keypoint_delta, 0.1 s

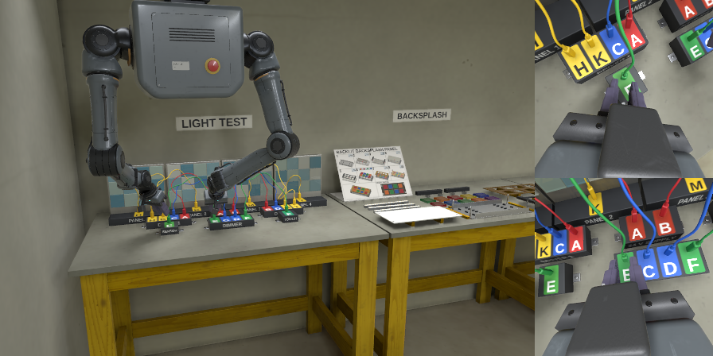R -241 500 1686, -18 70 69, 97 0 26, 22. L -453 500 1637, 25 81 54, 91 0 -42, 22. Base. Camera 595, 0 21 98, 100 2 0

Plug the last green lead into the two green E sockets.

R505444482505517484505516484 L494446485491515481491515481 B500500500
